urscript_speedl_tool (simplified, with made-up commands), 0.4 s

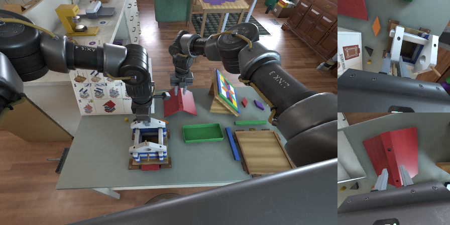R 63 586 562, 0 100 0, 100 0 6, 34. L -90 522 335, 0 100 0, 4 0 -100, 17. Base. Head -12 54. Camera 692, 0 81 59, 100 0 0

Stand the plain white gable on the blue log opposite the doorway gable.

right: speedl(in_tool([0.001, 0.000, 0.056, 0.00, 0.00, 0.00]), a=5)
right: rq_move(176)
left: speedl(in_tool([0.000, 0.001, 0.041, 0.00, 0.00, 0.00]), a=5)
left: rq_move(235)
set_base([0.000, 0.000, 0.000])
set_head([0.00, 0.00])
